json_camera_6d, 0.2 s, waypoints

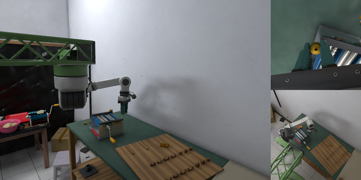R -81 159 1176, -4 98 20, -49 16 -86, 23. Base. Camera 569, 4 -98 -21
{"arm": {"position": [-0.081, 0.159, 1.176], "rotation": [0.871, 0.131, -0.474, -0.490, 0.160, -0.857], "gripper": 0.023}, "base": [0.000, 0.000, 0.000]}

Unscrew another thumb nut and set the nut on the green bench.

{"arm": {"position": [-0.065, 0.169, 1.197], "rotation": [0.573, 0.192, -0.797, -0.819, 0.093, -0.566], "gripper": 0.000}, "base": [0.000, 0.000, 0.000]}
